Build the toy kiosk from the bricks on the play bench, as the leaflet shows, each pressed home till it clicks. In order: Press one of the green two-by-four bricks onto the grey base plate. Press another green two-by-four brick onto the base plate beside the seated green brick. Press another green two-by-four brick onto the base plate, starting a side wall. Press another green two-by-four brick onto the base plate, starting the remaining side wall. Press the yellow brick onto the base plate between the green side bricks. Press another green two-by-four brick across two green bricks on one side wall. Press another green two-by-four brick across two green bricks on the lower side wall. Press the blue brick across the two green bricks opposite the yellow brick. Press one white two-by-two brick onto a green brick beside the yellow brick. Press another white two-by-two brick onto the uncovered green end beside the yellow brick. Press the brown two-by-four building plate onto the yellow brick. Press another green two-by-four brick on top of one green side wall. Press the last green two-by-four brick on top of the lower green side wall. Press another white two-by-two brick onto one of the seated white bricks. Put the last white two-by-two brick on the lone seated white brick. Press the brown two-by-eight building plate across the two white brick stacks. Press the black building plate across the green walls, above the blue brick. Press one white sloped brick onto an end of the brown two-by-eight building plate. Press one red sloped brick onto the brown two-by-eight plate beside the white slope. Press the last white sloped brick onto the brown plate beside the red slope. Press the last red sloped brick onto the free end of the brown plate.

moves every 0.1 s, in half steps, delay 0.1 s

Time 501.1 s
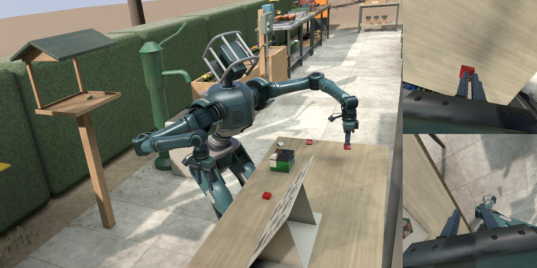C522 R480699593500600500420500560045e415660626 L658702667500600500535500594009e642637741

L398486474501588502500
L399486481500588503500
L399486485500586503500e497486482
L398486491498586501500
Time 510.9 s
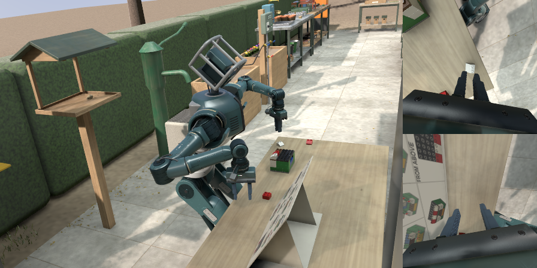C522 R518699560500600500401500516045e444660558 L589707740500600500455500589016e548648803

L503524508
L501508502
hold
hold
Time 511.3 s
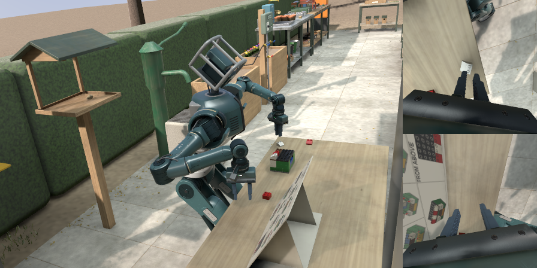C522 R518699560500600500401500516045e444660558 L589714743500600500445500584016e547648804

hold
hold
L502498499
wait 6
L502522499
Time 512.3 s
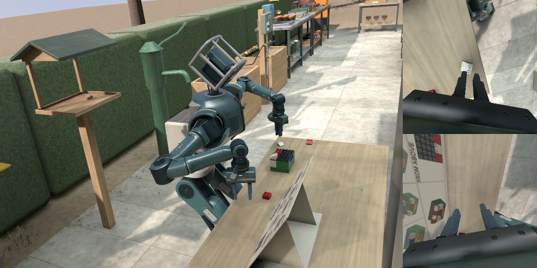C522 R518699560500600500401500516045e444660558 L590714742500600500446500584016e547648803

L504544499500498500500
L504546499
L502536499
L500524500
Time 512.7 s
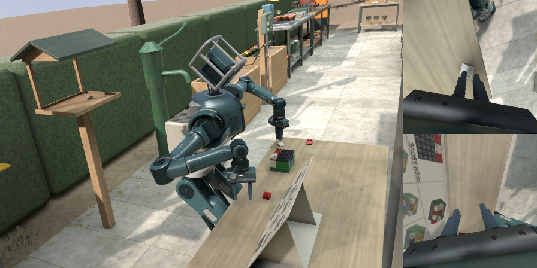C522 R518699560500600500401500516045e444660558 L590721742500600500445500584016e549648803

L498516501
L500508500
L500504500500500500484
hold
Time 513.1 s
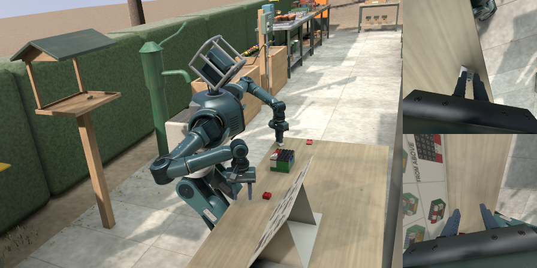C522 R518699560500600500401500516045e444660558 L590725742500600500445500584016e551648802

hold
hold
hold
hold
L500476500
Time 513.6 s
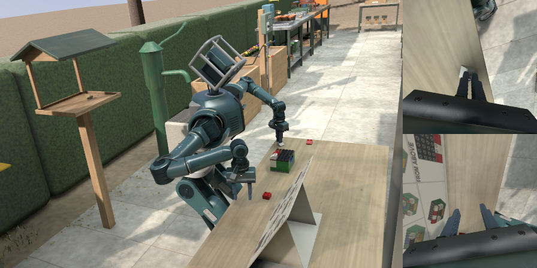C522 R518699560500600500401500516045e444660558 L590725742500600500445500584009e550648802

L500446497498504501500
L498412484498518501500
L495396469500538500500
L489404449500562500500
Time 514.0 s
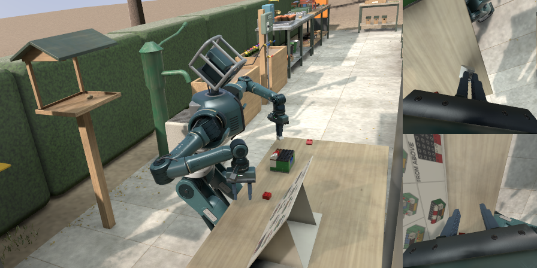C522 R518699560500600500401500516045e444660558 L590711740500600500453500588009e549648803

L487424433500582500500
Re500502500 L487450426500592500500e573466465
L486470424500594503500
L484478425498594501500
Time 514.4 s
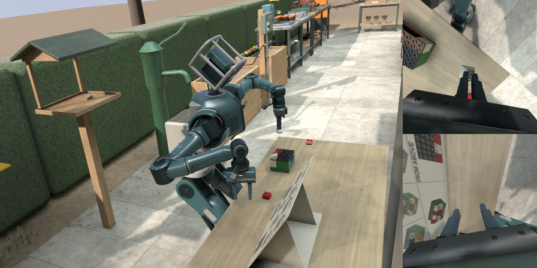C522 R518699560500600500401500516045e444660558 L587697728500600500504500600009e560643798

L484482425498594501500
L484482425498592501500e566468441
L486482424498592501500e563466436
L487482426498592501500e558470433
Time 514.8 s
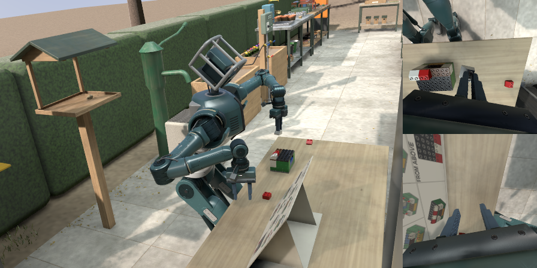C522 R518700560500600500401500516045e444660558 L583692710500600500574500567009e575636786

L485482427498592501500e554476428
L484488425498592501500e550482426
L484498425497592500500e545488422
L486522432498586501500e541502427
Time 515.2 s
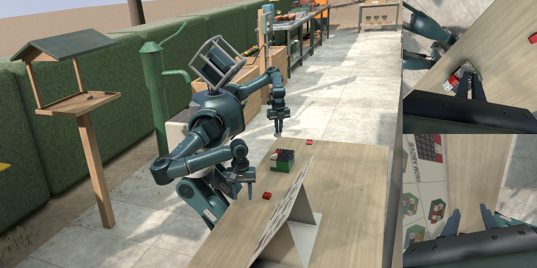C522 R518700560500600500401500516045e444660558 L580689694500600500600500504009e588630770

L489544442498574501500
L492552461499550498500
L495544479499528498500
L497524492498512501500
